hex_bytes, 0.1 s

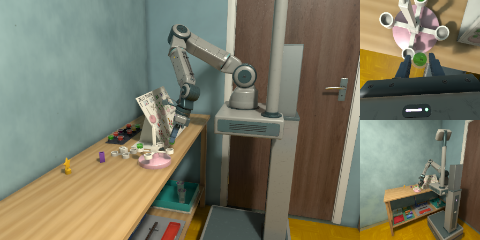R -37 413 1164, -36 93 -1, -1 1 100, 38. Base. Camera 525, 0 27 96, 100 0 0

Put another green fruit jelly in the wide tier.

80D783858800800800AC2800800800
